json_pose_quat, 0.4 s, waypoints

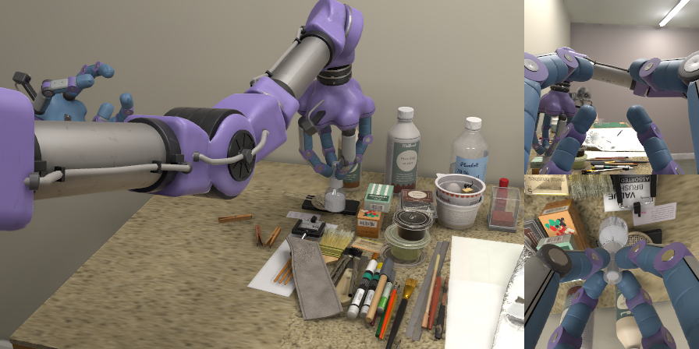R 812 -429 123, 18 -2 -98, 83 55 14, 16, tips 0 -16 180, 18 1 179, 0 20 179, -19 0 179. L 661 -54 288, -10 -82 57, -65 49 58, 56, tips 0 37 179, 38 0 179, 0 -38 179, -38 0 179. Camera -239 -602 601, 87 26 -42, 28 -96 -2
{"right": {"position": [0.812, -0.429, 0.123], "rotation": [0.085, 0.475, 0.875, 0.033], "gripper": 0.016, "thumb": [0.000, -0.016, 0.180], "index": [0.018, 0.001, 0.179], "middle": [0.000, 0.020, 0.179], "ring": [-0.019, 0.000, 0.179]}, "left": {"position": [0.661, -0.054, 0.288], "rotation": [0.838, 0.417, -0.203, 0.289], "gripper": 0.056, "thumb": [0.000, 0.037, 0.179], "index": [0.038, 0.000, 0.179], "middle": [0.000, -0.038, 0.179], "ring": [-0.038, 0.000, 0.179]}}

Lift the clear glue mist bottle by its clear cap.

{"right": {"position": [0.778, -0.391, 0.192], "rotation": [0.073, 0.440, 0.889, 0.108], "gripper": 0.001, "thumb": [0.000, -0.005, 0.174], "index": [0.004, 0.000, 0.171], "middle": [0.000, 0.002, 0.170], "ring": [-0.003, 0.001, 0.170]}, "left": {"position": [0.660, -0.054, 0.288], "rotation": [0.837, 0.418, -0.203, 0.288], "thumb": [0.000, 0.038, 0.179]}}
